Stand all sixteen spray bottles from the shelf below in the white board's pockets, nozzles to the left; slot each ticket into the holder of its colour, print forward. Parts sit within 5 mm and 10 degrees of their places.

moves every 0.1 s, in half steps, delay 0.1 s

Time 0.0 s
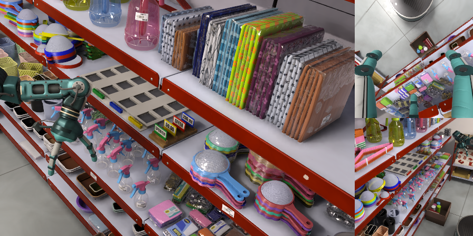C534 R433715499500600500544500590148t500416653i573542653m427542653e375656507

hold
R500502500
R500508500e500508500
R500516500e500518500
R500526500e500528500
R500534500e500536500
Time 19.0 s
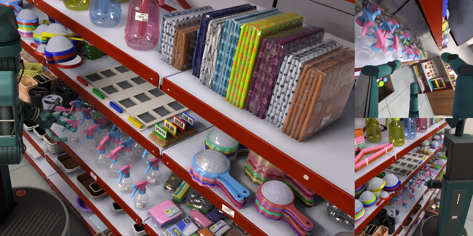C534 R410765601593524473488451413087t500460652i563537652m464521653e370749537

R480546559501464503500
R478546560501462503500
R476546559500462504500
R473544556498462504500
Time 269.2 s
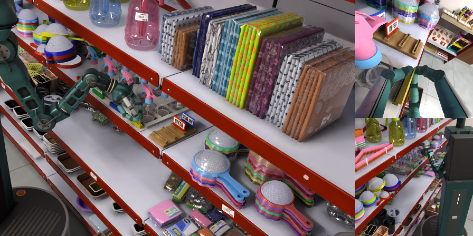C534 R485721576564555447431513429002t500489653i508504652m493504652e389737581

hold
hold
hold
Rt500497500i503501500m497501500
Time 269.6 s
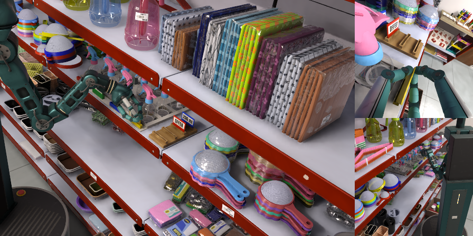C534 R485722576565554446431512429002t500489653i508504652m493504652e388737581

hold
Rt500497500
Rt500497500i503501500m497501500
Rt500496500i503501500m497501500
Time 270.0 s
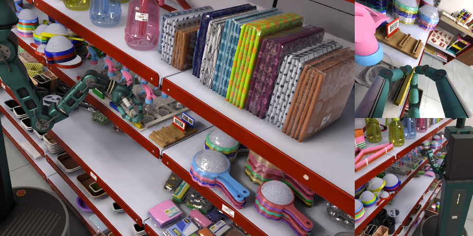C534 R485722576565554446431512429009t500485653i510506652m490506652e388737581

hold
Rt500498499i503502500m497502500
Ri504502501m496502501
hold
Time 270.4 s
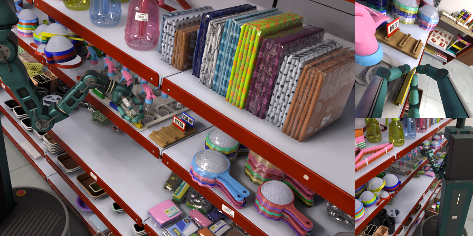C534 R485722576565554446431512429016t500482652i513508652m487508652e388737581

hold
hold
R502494501496494503500
R503484499494490504500
R502472492494490504500
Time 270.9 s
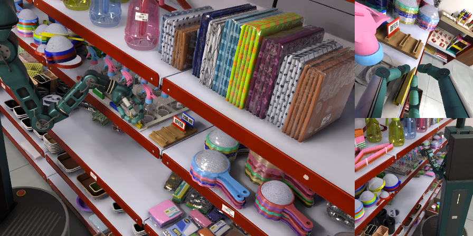C534 R486721576566554447433511427019t500482652i515509653m485509652e389737581

R502466481497494501500
R525462466502500496500
R554464453507506495500
R580468445512510494500
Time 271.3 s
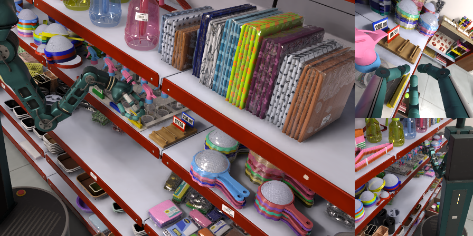C534 R489714571568552448435510425019t500482652i515509653m485509652e397734579

R595470446513512495500
R600470448513510495500
R597474456512506497500
R589484472510504498500
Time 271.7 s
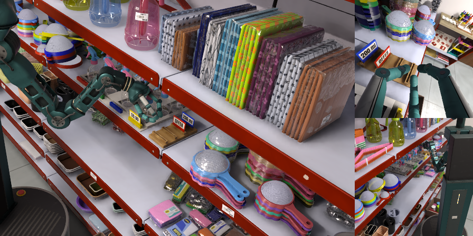C534 R508708560565555448430519432019t500482652i515509653m485509652e413724575

R585496494506504501500
R577508524505502504500
R567516546504500506500
R548518552
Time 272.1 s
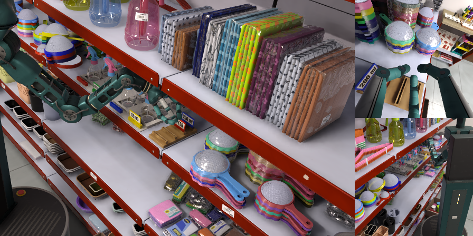C534 R525708560563559449427520434019t500482652i515509653m485509652e424715576

R530514543499498502500
R513508524499498502500
R503504508
hold
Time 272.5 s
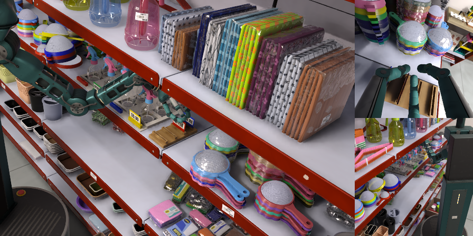C534 R531710567561561450427519434019t500482652i515509653m485509652e426712579

hold
R499506502502498501500
R498512504505498504500
R498520504509498509500
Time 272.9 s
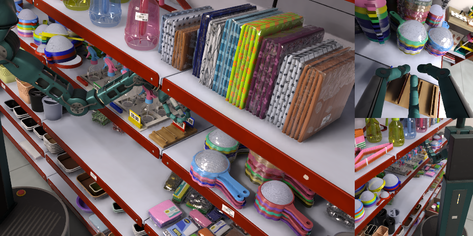C534 R531711568562561451428519433019t500482652i515509653m485509652e425712579

R498526504514496513500
R498530504515496514500
R498526504513496511500
R498518504510498507500
